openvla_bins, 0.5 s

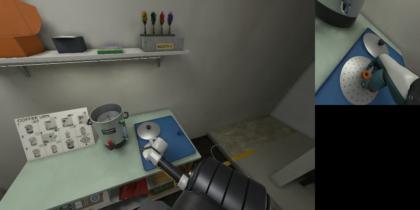R -33 331 781, -1 82 57, -30 -55 78, 23, tips 15 21 124, 15 73 126, 7 44 74, -10 40 66, -22 39 60. Base. Head -46 35. Camera 747, 1 -82 -58

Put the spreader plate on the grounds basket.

128 128 128 128 128 128 35 128 133 128 128 121 128 128 128 128 128 128 128 128 128 128 128 128 128 128 128
